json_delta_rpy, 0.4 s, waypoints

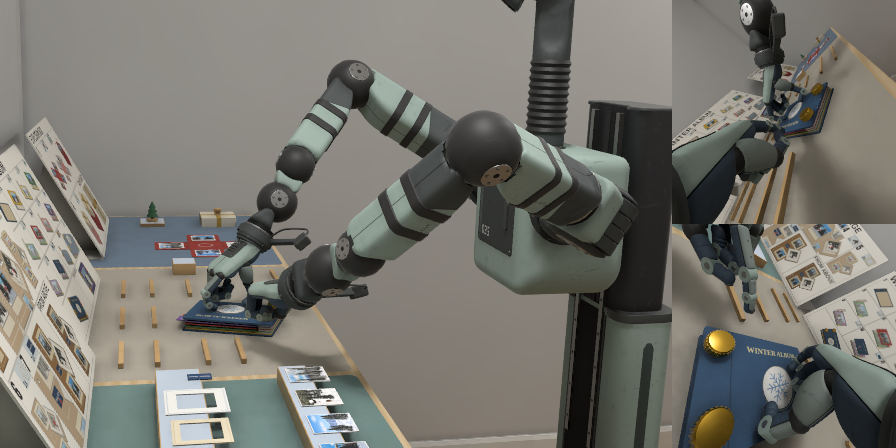R 559 -92 22, 1 0 -100, 91 41 1, 31, tips 13 10 91, 13 70 91, 5 37 62, -8 34 55. L 523 53 30, 19 -31 -93, -48 80 -36, 0, tips 27 -66 80, 24 -93 102, 5 -34 54, -8 -32 49. Base. Camera 728 1394 469, -22 -96 -19, -97 22 3

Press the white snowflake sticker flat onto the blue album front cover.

{"right": {"position": {"x": -0.1, "y": 0.2, "z": -3.1}, "thumb": {"thumb_x": -0.1, "thumb_y": -0.2, "thumb_z": -0.1}, "index": {"index_x": 0.0, "index_y": 0.0, "index_z": -0.1}, "middle": {"middle_x": 0.0, "middle_y": 0.0, "middle_z": 0.1}, "ring": {"ring_x": 0.0, "ring_y": -0.2, "ring_z": -0.7}}, "left": {"thumb": {"thumb_x": 0.5, "thumb_y": 0.0, "thumb_z": 0.6}, "index": {"index_x": 0.3, "index_y": 0.5, "index_z": -0.3}, "middle": {"middle_x": -0.1, "middle_y": 0.5, "middle_z": 0.2}, "ring": {"ring_x": 0.0, "ring_y": -0.1, "ring_z": 0.7}}}
